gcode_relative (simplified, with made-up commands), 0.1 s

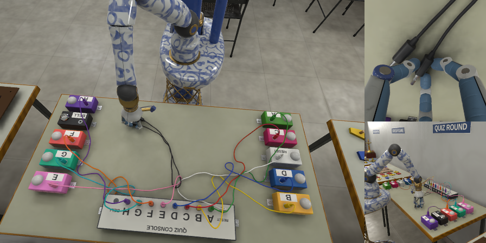R 422 -209 17, -1 -7 -100, 97 -26 1, 20, tips 0 -17 148, 16 9 148, -15 10 148. Base. Camera 857 23 844, -49 -1 -87, -7 100 3

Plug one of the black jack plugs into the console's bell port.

G91 G1 X0.1 Y-0.3 Z-0.1 A0.0 B0.0 C0.0 S2.9
M100 (thumb) 0.0 6.4 -3.5
M100 (index) -7.6 -4.1 -4.5
M100 (middle) 7.7 -4.7 -5.4
